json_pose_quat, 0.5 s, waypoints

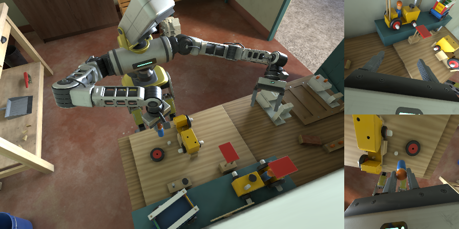R 409 -33 207, 0 0 -100, 41 -91 0, 27. L 494 436 218, 62 -48 -62, -61 -79 0, 90. Base. Camera 809 -86 918, -52 15 -84, 34 94 -5
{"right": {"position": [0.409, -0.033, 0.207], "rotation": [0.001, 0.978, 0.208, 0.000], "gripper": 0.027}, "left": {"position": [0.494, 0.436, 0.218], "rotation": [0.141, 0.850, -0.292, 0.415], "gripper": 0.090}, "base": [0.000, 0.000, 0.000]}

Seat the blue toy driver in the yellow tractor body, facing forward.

{"right": {"position": [0.418, 0.052, 0.233], "rotation": [0.001, 0.797, 0.605, 0.004], "gripper": 0.017}, "left": {"position": [0.493, 0.436, 0.218]}}
